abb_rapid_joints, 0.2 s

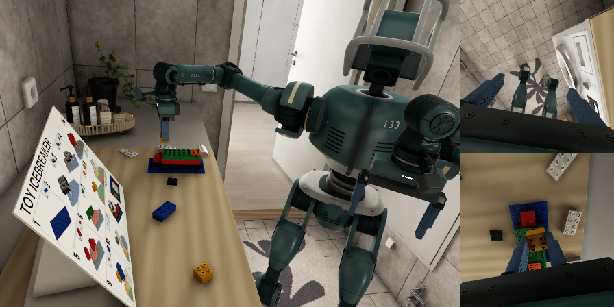R joints 80 116 -73 104 -84 97 36, 221 -591 124, 0 0 -100, -73 -68 0, 30. L joints 116 26 -94 93 -67 96 -112, 438 79 222, 0 0 -100, 0 -100 0, 110. Torso joints 371. Base. Camera 999 -27 562, -83 -34 -45, -43 90 12
T_ROB_R: MoveAbsJ [80.0,116.4,-72.6,104.4,-83.6,97.0,36.3], vmax, fine, tool0;
T_ROB_R: g_MoveTo 30.3;
T_ROB_L: MoveAbsJ [115.7,26.1,-93.5,93.5,-66.6,96.4,-112.0], vmax, fine, tool0;
T_ROB_L: g_MoveTo 110.0;
Set_torso [370.7];
Set_base [0.0,0.0,0.0];

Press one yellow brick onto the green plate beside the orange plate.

T_ROB_R: MoveAbsJ [80.0,116.4,-72.7,104.3,-83.6,97.0,36.2], vmax, fine, tool0;
T_ROB_R: g_MoveTo 20.4;
T_ROB_L: MoveAbsJ [115.7,26.0,-93.5,93.5,-66.5,96.4,-111.9], vmax, fine, tool0;
Set_base [28.2,22.9,-4.7];
